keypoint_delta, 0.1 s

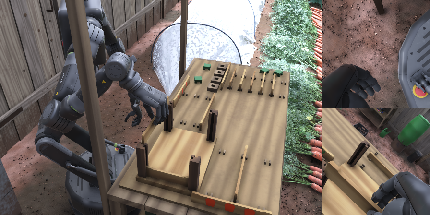R -22 632 844, 4 100 0, 99 -4 -17, 3, tips 16 38 124, 22 57 126, 4 55 125, -13 51 121, -27 52 110. L -216 1260 1633, -65 76 -7, -76 -65 -6, 42, tips 15 -18 125, 21 -75 125, 4 -75 125, -12 -76 122, -27 -78 109. Base. Camera 1672, -1 57 82, 100 1 0

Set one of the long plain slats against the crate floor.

R500504500505500499496500500t500515495i499490496m501498499r500497499l500500500 L500500500503503500496497500t500500499i500500500m500500500r500500500l500500500 B500500500
